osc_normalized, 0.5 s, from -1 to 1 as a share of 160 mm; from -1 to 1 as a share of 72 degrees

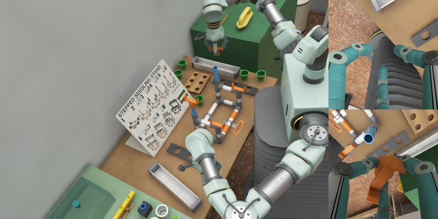R 376 -358 323, 0 0 -100, -2 -100 0, 24, tips 0 -18 147, 18 10 146, -19 11 146. L 413 238 201, -2 0 -100, 80 -60 -2, 40, tips 0 28 146, 24 -14 147, -24 -14 147. Base. Camera 287 826 1329, 23 -62 -75, -97 -12 -20

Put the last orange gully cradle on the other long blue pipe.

[0.056, 0.177, -0.177, -0.003, -0.001, -0.220, 0.87, 0.000, 0.000, 0.000, 0.000, 0.000, 0.000, 0.000, 0.000, 0.000, 0.002, 0.002, -0.001, 0.000, 0.000, 0.000, 0.44, 0.000, 0.000, 0.000, 0.000, 0.000, 0.000, 0.000, 0.000, 0.000, 0.000, 0.000, 0.000]
